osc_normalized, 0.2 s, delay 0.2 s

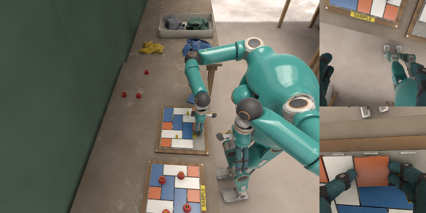R 366 14 37, -1 -12 -99, 19 98 -12, 50, tips 0 -35 145, 12 32 146, -12 33 146. L 322 346 284, 0 0 -100, 0 -100 0, 126, tips 0 75 145, 12 -74 147, -12 -74 147. Base. Camera 600 755 995, -3 -69 -72, -99 9 -5

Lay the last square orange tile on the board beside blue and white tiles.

[-0.001, 0.000, 0.011, 0.000, 0.000, 0.000, 0.08, 0.000, -0.027, -0.001, 0.000, 0.020, -0.003, 0.000, 0.022, -0.003, 0.000, 0.000, 0.000, 0.000, 0.000, 0.000, -1.00, 0.000, 0.000, 0.000, 0.000, 0.000, 0.000, 0.000, 0.000, 0.000, 0.000, 0.000, 0.000]
